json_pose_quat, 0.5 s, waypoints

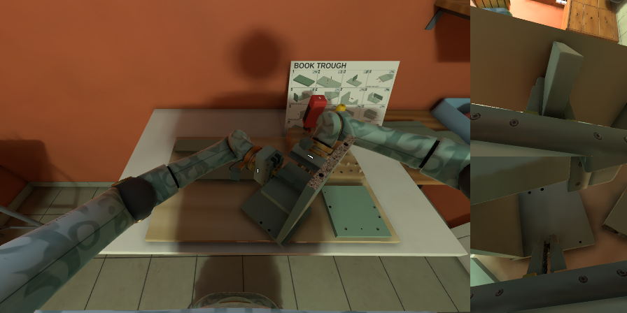R 430 -172 80, -48 47 -74, 70 71 0, 6. L 357 -150 183, -71 -70 1, 0 -2 -100, 15. Base. Head 0 50. Camera 149 0 555, 64 0 -77, 0 -100 0
{"right": {"position": [0.430, -0.172, 0.080], "rotation": [0.333, -0.355, -0.863, -0.134], "gripper": 0.006}, "left": {"position": [0.357, -0.150, 0.183], "rotation": [0.269, -0.276, -0.646, 0.660], "gripper": 0.015}, "base": [0.000, 0.000, 0.000], "head": [0.003, 0.872]}

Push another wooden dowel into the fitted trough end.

{"right": {"position": [0.431, -0.170, 0.068], "gripper": 0.000}, "left": {"position": [0.356, -0.150, 0.184], "rotation": [0.268, -0.276, -0.641, 0.664], "gripper": 0.000}}
